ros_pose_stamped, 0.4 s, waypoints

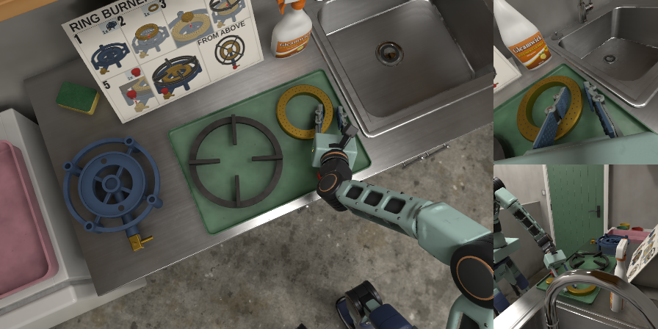R 661 -248 943, 64 -52 -56, -63 -77 0, 38. Base. Camera 467 139 1983, 18 -12 -98, -55 -84 0
pose: {position: {x: 0.6608, y: -0.2480, z: 0.9431}, orientation: {x: 0.832, y: -0.296, z: 0.442, w: 0.158}}
gripper: {position: 0.0381}
base: {forward: 0.0000, left: 0.0000, turn_left: 0.000}

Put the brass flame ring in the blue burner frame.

pose: {position: {x: 0.6608, y: -0.2476, z: 0.9423}, orientation: {x: 0.831, y: -0.298, z: 0.443, w: 0.154}}
gripper: {position: 0.0091}
